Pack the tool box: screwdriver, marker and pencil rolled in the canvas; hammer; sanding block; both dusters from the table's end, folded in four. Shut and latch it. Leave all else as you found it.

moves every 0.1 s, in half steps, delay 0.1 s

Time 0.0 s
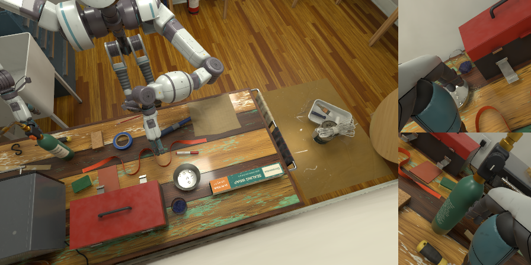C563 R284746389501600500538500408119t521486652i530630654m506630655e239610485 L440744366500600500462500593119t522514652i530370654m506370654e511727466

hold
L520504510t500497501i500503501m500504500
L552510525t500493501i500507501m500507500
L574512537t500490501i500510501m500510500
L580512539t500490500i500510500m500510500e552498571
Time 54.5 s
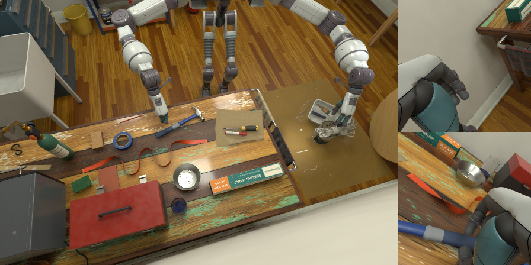C563 R441771415500600499529499404010t524536633i526578635m508554593e380709544 L692764414499600498513503599050t521477653i530407654m506407655e698717555

R414502510502492499500
R413502508503494500500m500500501
R415500507501494502500
R413502508500494500500
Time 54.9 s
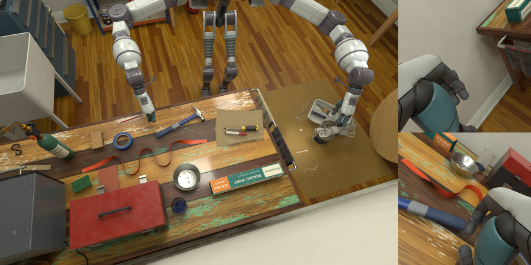C563 R422772418500600500534500406008t524538634i526579635m508554593e377707551 L692764414499600498513503599050t521477653i530407654m506407655e698717555

R413502508500494500500
R412502510500494500500e491486517
R414502510501492502500e494488512
R416504509501494502500e496494508
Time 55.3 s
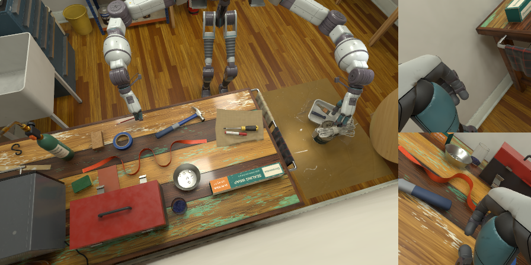C563 R403772420500600499539499408008t524538634i526579635m508554593e375704555 L692764414499600498513503599050t521477653i530407654m506407655e698717555

R433518508
R450532508500498500500
R460540508
R463538508
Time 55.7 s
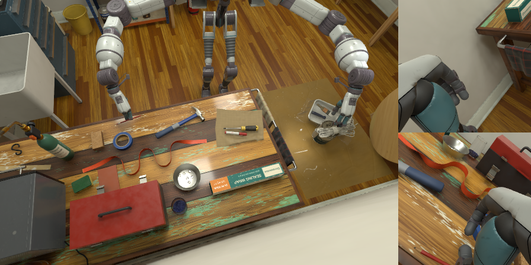C563 R389777422500600500542500409008t524538634i526579635m508554593e375705556 L692764414499600498513503599050t521477653i530407654m506407655e698717555

R476524505
hold
hold
hold
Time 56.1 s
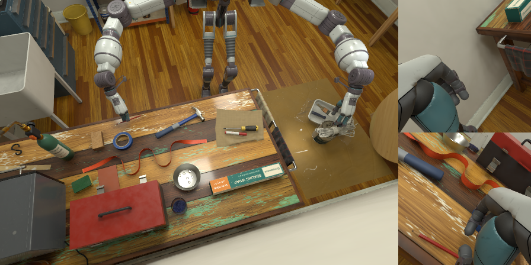C563 R385781422500600500542500409008t524538634i526579635m508554593e375706556 L692764414500600498513503599050t521477653i530407654m506407655e698717555

R500518500
R498540501
R498550501
R498544501
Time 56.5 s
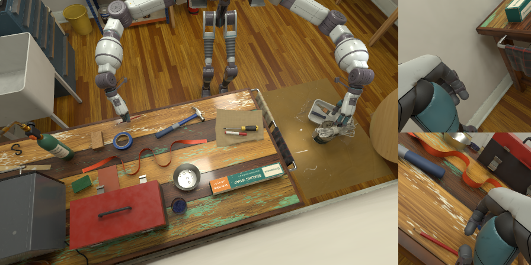C563 R385786423500600500542500409008t524538634i526579635m508554593e375709555 L692764414499600498513502599050t521477653i530407654m506407655e698717555

R500530500
R501518502
R501512502
R500510500
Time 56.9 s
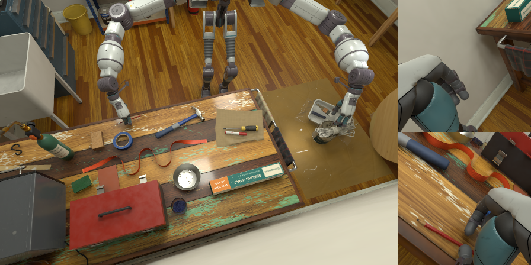C563 R385792423500600500542500409008t524538634i526579635m508554593e376710554 L692764414499600498513502599050t521477653i530407654m506407655e698717554

R500510500
R500510500
R500508500
hold
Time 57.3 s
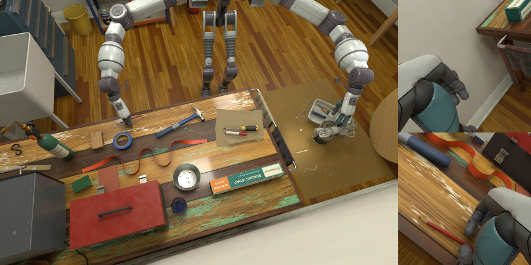C563 R385795423500600500542500409008t524538634i526579635m508554593e376711554 L692764414499600498513502599050t521477653i530407654m506407655e698717554

hold
hold
R500502500
Rt500502500i500498500
R500502500t500505499i500495500
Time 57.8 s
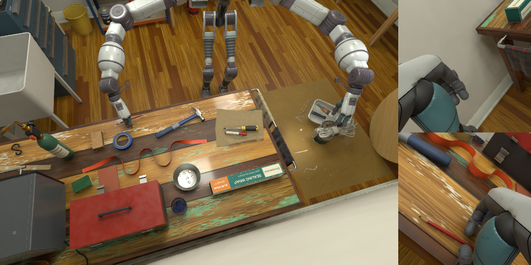C563 R385795423500600500542500409008t524538634i526579635m508554593e376711554 L692764414499600498513502599050t521477653i530407654m506407655e698717554

Rt500505500
Ri500495500
Rt500502500i501495500
Rt500503500i501495500
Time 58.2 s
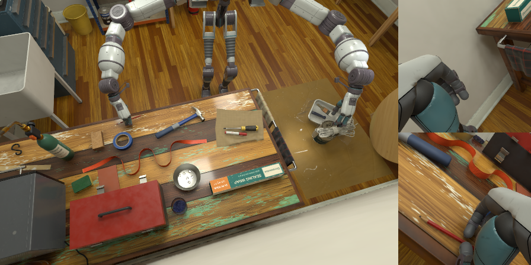C563 R385795423500600500542500409000t524543633i527572635m508554593e376711554 L692764414499600498513502599050t521477653i530407654m506407655e698717554

Rt500503500i501495500
Rt500504500i500495500
Rt500504500i500496500
Rt500500499i500499499
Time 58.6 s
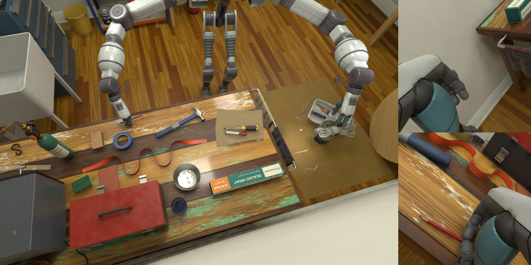C563 R385795423500600500542500409000t524546634i527568636m508554593e376711554 L692764414499600498513502599050t521477653i530407654m506407655e698717554

Rt501502498i501497498m500500498
Rt501503497m500499496
Ri501496498
Rm500500496
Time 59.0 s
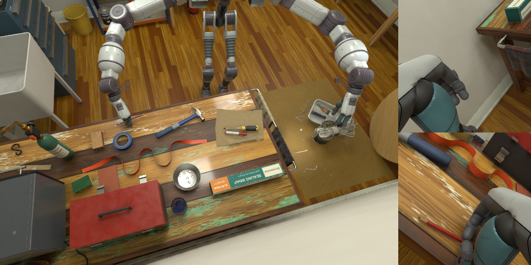C563 R385795423500600500542500409000t524546633i528567636m508553589e376711554 L692764414499600498513502599050t521477653i530407654m506407655e698717554

Rt500504499m500500496
Rm500500496
Rm500500496
hold
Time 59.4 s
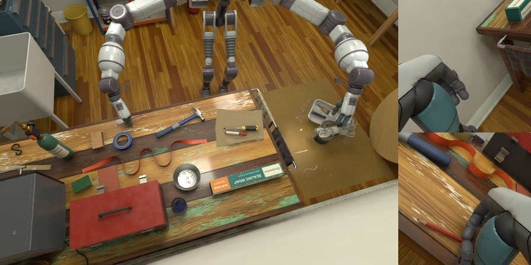C563 R385795423500600500542500409000t524546633i528567636m509554584e376711554 L692764414499600498513502599050t521477653i530407654m506407655e698717554

Rm500501497
hold
R500494500
R500486500
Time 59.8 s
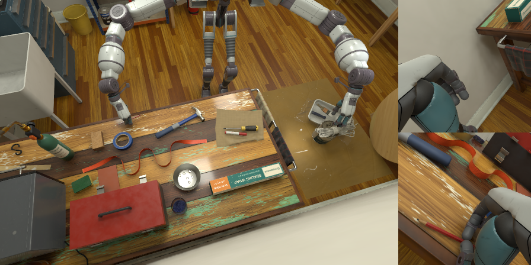C563 R385795423500600500542500409000t524546633i528567636m509555581e376711554 L692764414499600498513502599050t521477653i530407654m506407655e698717554

R500480500
R500480500
R500480500
R500482500
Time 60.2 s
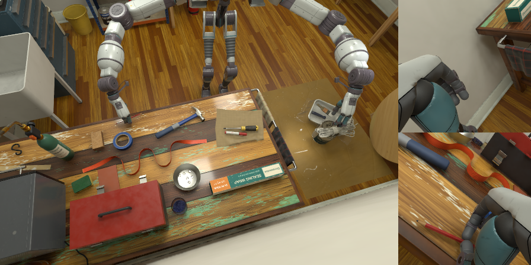C563 R385791423500600500542500409000t524546633i528567636m509555581e376710555 L692764414499600498513502599050t521477653i530407654m506407655e698717555

R500482500
R500482500
R500480500e497486502
R500482500
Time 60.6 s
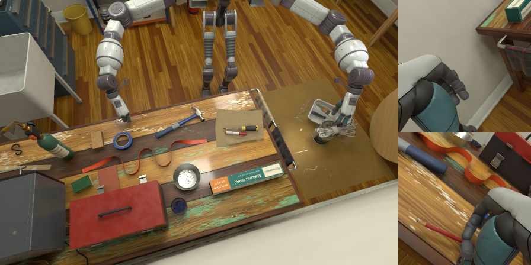C563 R385787423500600500542500409000t524546633i528567636m509555581e375708555 L692764414499600498513502599050t521477653i530407654m506407655e698717554

R500490500
R500498500
hold
hold
R519488498
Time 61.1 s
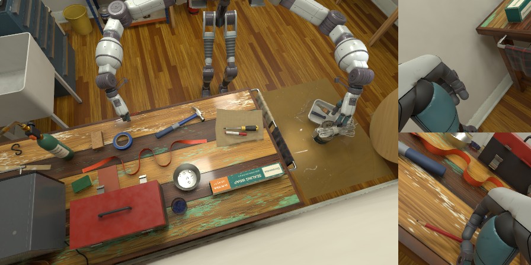C563 R385785423500600500542500409000t524546633i528567636m509555581e375707556 L692764414499600498513502599050t521477653i530407654m506407655e698717554

R538476494
R545470493
R545472493
R544472494
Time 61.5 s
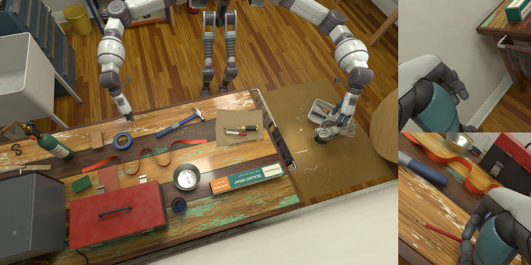C563 R394780421500600500542500409000t524546633i528567636m509555581e375706555 L692764414499600498513502599050t521477653i530407654m506407655e698717554

R545474493
R562484493502504499500
R581494491500508500500
R588500490500508500500e506502485
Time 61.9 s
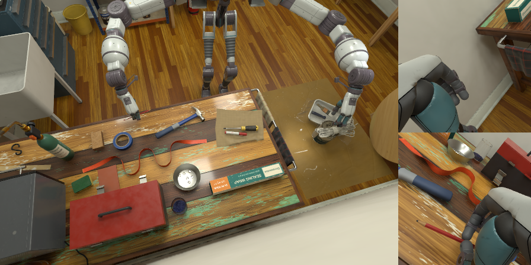C563 R407776420500600500539500408000t524546633i528567636m509555581e376706553 L692764414500600498513502599050t521477653i530407654m506407655e698717554

R590500492500508500500e508502481
R590502492500508500500
R590504492499506498500
R590502492499506498500
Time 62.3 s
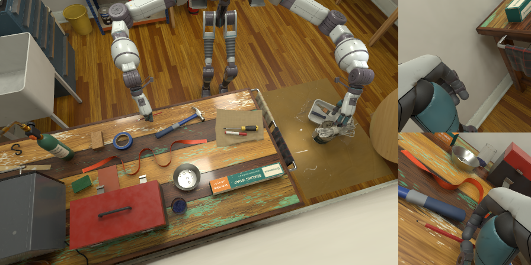C563 R427776418500600500533500406000t524546633i528567636m509555581e378708548 L692764414499600498513502599050t521477653i530407654m506407655e698717554

R588500493500508500500
R588500493500508500500
R590502492500508500500e522514460
R590502492500508500500
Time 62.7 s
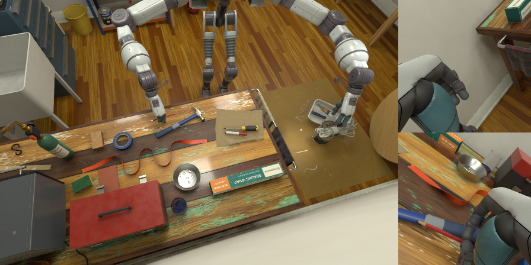C563 R446777416500600500528500404000t524546633i528567636m509555581e382712541 L692764414500600498513502599050t521477653i530407654m506407655e698717554

R588498490500508500500
R588500490500508500500
R590500492498508501500
R588502493498508501500e538518454
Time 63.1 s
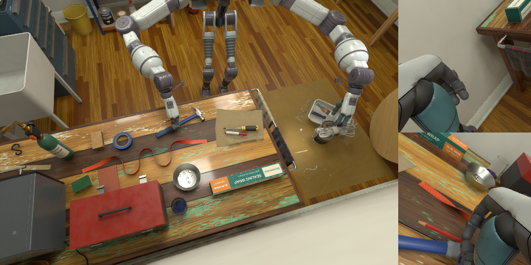C563 R465776414500600500521500402000t524546633i528567636m509555581e389717531 L692764414500600498513502599050t521477653i530407654m506407655e698717554

R588500493500508500500
R590500492500506500500
R590502492500506500500
R588500490500508500500e551518448
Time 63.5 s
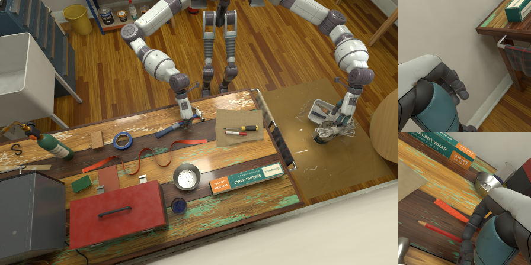C563 R485777413500600500516500401000t524546633i528567636m509555581e399722521 L692764414500600498513502599050t521477653i530407654m506407655e698717554

R588500490500508500500
R590500492498508501500
R590500492498508501500
R590500492500508500500e562514453
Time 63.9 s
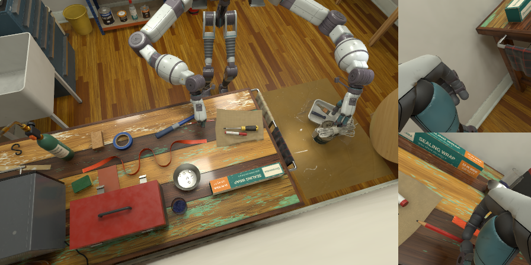C563 R504777410500600500510500400000t524546633i528567636m509555581e411726510 L692764414500600498513502599050t521477653i530407654m506407655e698717554

R588502493500508500500e565512453
R588502493498508501500e569514455
R590500492500508500500t501503499m500501499e571514458
R590498492500508500500e574510458
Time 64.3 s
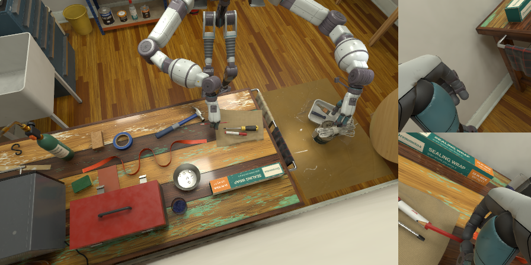C563 R524777409500600500503500400000t524546633i528567636m509555581e426729500 L692764414500600498513502599050t521477653i530407654m506407655e698717554

R590500492498508501500e576510462
R590502492498508501500e579510465
R587500492500508500500e580508466
R588502493500508500500e583508470
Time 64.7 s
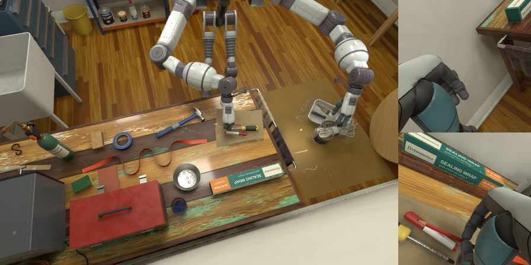C563 R543777407500600500497500400000t524546633i528567636m509556580e443731492 L692764414500600498513502599050t521477653i530407654m506407655e698717554

R582500492498506501500e578504473
R552498495e549500485
R517500499499502498500e515500496
hold
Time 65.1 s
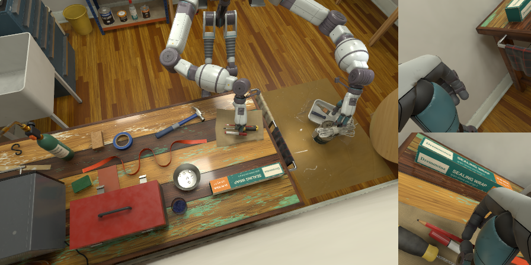C563 R555777406500600500494500400000t524546633i528567636m509556580e454731488 L693764414499600498513502599050t521477653i530407654m506407655e698717554

hold
hold
hold
R500510500500500497500t501505498i501494496
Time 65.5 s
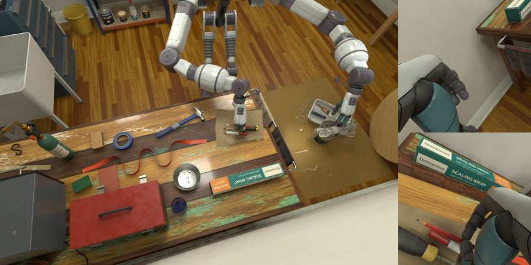C563 R554777406500600500494500400000t524546633i528567636m509556580e454731488 L692764414499600498513502599050t521477653i530407654m506407655e698717554

R499520498500498493500t501506497i501493495
R499524498500498490500m500500499
R499522498500500490500t501507497i501492496
R499522498498500491500m500500499
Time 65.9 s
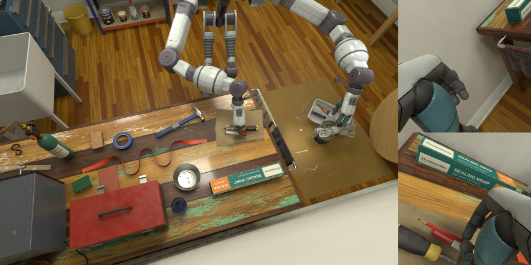C563 R555782406506600500494500400000t525546633i527567635m509556580e452735491 L692764414499600498513502599050t521477653i530407654m506407655e698717554

R500522497498500491500
R500520500
R500518500500500497500
R500516500
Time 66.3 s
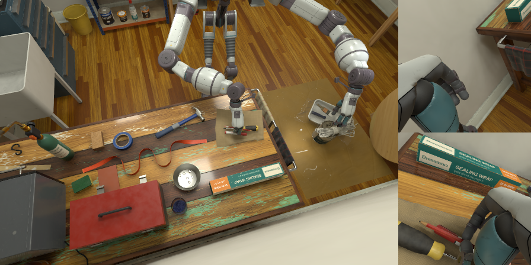C563 R555786405510599499494500400000t525546634i527567636m509556579e451738492 L692764414499600498513502599050t521477653i530407654m506407655e698717555

R500516500t501505498i501494497
Rt500502499i500498499
Rt500499500i500501500
hold
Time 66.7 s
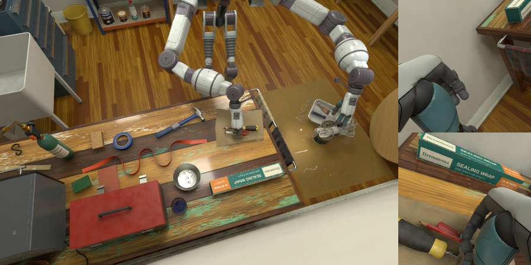C563 R555788405511599499494500400000t525546634i527567636m509556579e451739493 L692764414499600498513502599050t521477653i530407654m506407655e698717554

Rt500499500i500501500
Rt500498500i500502500m500500501
Rt500496500i499505500m500499503
Rt500493500i499508500m500499507
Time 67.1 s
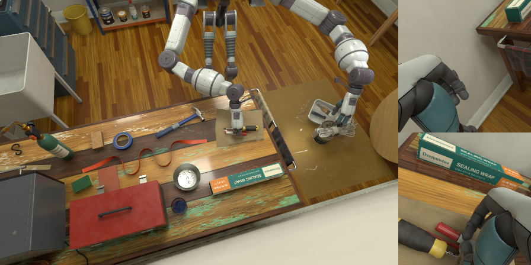C563 R555788405511599499494500400000t525543634i527570636m509555580e451739493 L692764414499600498513502599050t521477653i530407654m506407655e698717554

Rt500495500m500500507
Rt500498500m500500508
Rt500501500m500500506
Ri500501499m500500504
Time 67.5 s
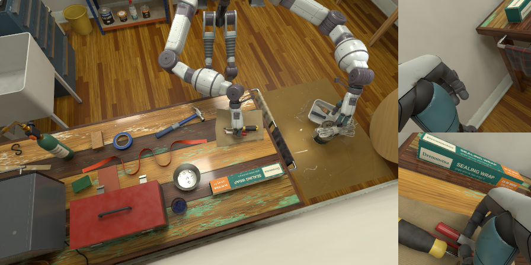C563 R555788405511599499494500400006t525539634i526576636m509554590e451739493 L692764414499600498513502599050t521477653i530407654m506407655e698717554

Rm500500502
hold
Rm500500501
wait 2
R500490500
R499478498
R499470498e494482492
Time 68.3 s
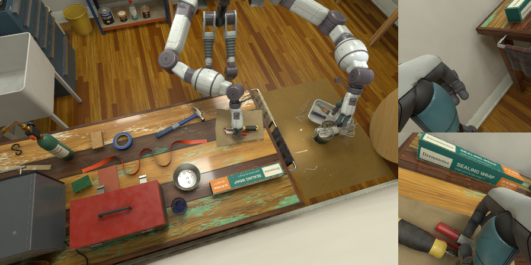C563 R555786405511599499494500400005t525540634i526577635m509554593e451738493 L692764414499600498513502599050t521477653i530407654m506407655e698717554

R495470496
R477464487501498504500
R460458478500494507500
R452454474500494510500
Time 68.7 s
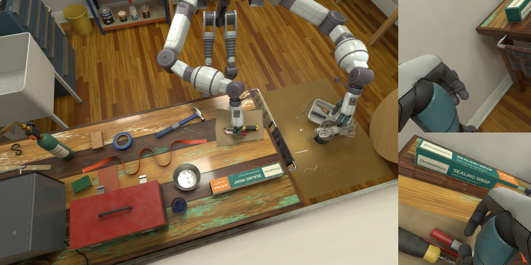C563 R551779403509600500496500400005t525540634i526577635m509554593e448733491 L692764414499600498513503599050t521477653i530407654m506407655e698717554

R452454474500494510500
R452454474502494509500e480460493
R455456474500496507500e481462495
R473472485499498506500
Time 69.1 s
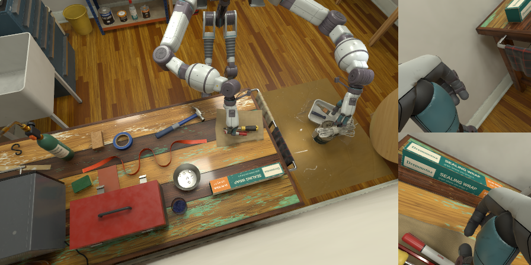C563 R540769398502600500500500400005t525540634i526577635m509554593e443725490 L692764414499600498513503599050t521477653i530407654m506407655e698717554

hold
hold
hold
Ri500500501
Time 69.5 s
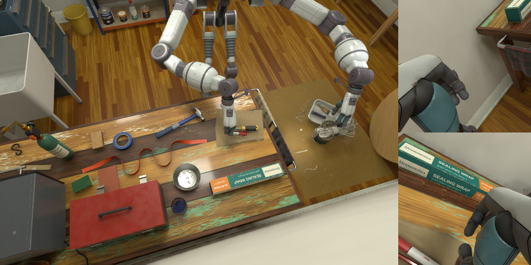C563 R538767396500600500501500400005t525540634i526577635m509554593e443725490 L692764414499600498513502599050t521477653i530407654m506407655e698717554

Rt500496505i499504506m500500505
Rt500482515i497521517m499502523
Rt499465519i500540518m498527550
Rt500459513i503540510m497566553
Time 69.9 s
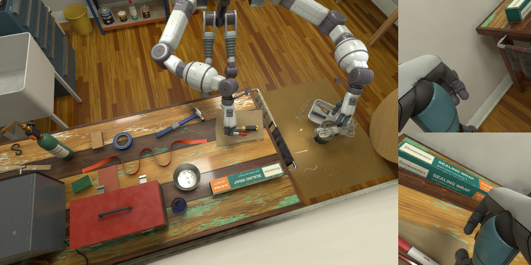C563 R538767396500600500501500400039t524521649i524602654m507559622e443725490 L692764414499600498513502599050t521477653i530407654m506407655e698717554

Rt499467503i506528500m499563533
Rt498482498m500540508
Rt497492498m500520500
hold
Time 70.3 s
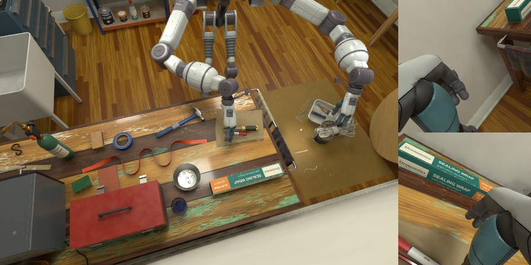C563 R538767396500600500501500400119t522488652i530630654m506625655e443725490 L692764414499600498513502599050t521477653i530407654m506407655e698717554

hold
R499502496500498500500t500506501i500498500m500498499 L464502492500502500500t500499500i500501500m500502500
R500504493500494500500t500509501i500495501m500494499 L427504483t500496500i500504500m500505500
R500504490500494500500t500511501i500492501m500491500 L410506481m500505500
